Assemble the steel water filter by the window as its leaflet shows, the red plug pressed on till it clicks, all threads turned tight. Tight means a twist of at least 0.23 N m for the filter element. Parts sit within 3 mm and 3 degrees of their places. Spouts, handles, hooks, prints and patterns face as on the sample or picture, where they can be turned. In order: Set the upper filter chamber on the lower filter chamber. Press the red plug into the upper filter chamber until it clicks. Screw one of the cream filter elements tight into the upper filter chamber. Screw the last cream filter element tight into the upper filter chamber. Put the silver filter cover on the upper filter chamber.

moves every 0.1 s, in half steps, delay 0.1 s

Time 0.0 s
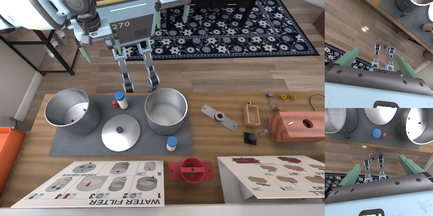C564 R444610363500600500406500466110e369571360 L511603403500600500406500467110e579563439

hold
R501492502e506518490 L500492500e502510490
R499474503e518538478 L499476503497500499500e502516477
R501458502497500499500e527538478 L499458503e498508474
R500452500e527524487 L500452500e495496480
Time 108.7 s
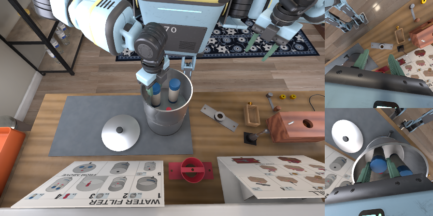C564 R495621331501600501571499571043e425558363 L586599352500600500569500428056e654574373

R496520502501612502500e509482504
R496520502500612500500e512478505
R496520502500612500500e508478507
R496520502500612500500e512480505
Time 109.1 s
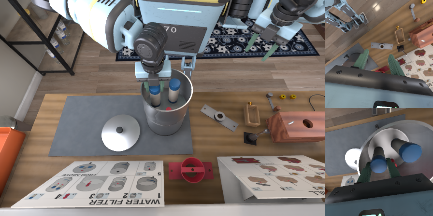C564 R495621331501600501600500495043e427553365 L585598352500600500569500428056e654574373

R498520501500600500500e513482504
R498520501500574500500
R498520501500546500500
R498520501500522500500
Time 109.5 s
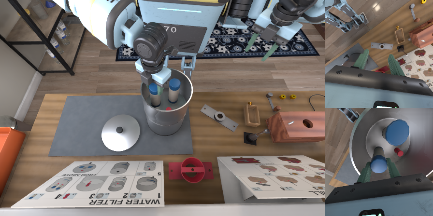C564 R495621331500600501579500439043e429548367 L585599352500600500569500428056e654574373

hold
hold
R498520501500510500500
R498520501500520500500
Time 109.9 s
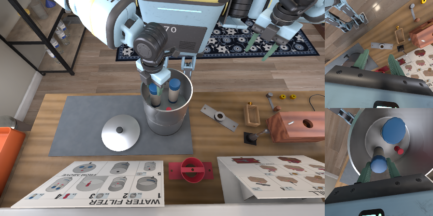C564 R495621331500600501573500431043e429547367 L585599352500600500569500428056e654574373

R498520501500524500500
R498520501500524500500
R498520501500524500500
R497520499500524500500
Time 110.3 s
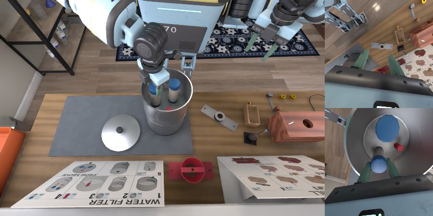C564 R495621331500600501560501420043e430546367 L585599352500600500569500428056e654574373

R497520499500518500500
R497520499500510500500
R497520499500506500500
R498520501500506500500
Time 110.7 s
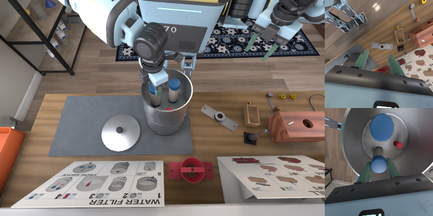C564 R495621331500600501551501414043e430545368 L585599352500600500569500428056e654574373

R498520501500506500500
R499500498500500500500
hold
hold
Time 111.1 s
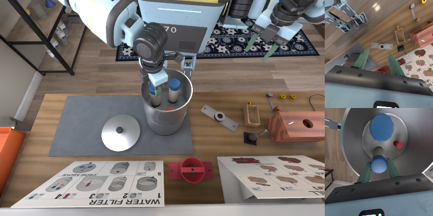C564 R494621331500600501550501414043e430545368 L585599352500600500569500428056e654574373

hold
hold
R499502498500498500500
R499502498500494500500
R499502498500494500500
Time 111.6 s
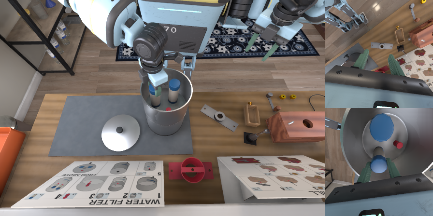C564 R494621330500600501551501414043e430545368 L585598352500600500569500428056e654574373

R501502497500494500500
R501502497500494500500
R499502498500494500500
hold
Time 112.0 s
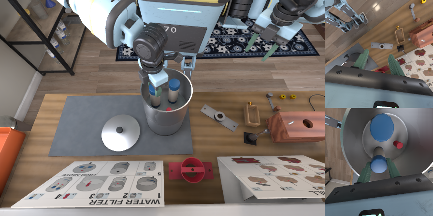C564 R494621330500600501554501416043e430546368 L585598352500600500569500428056e654574373

hold
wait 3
R500502500500498500513
hold
hold
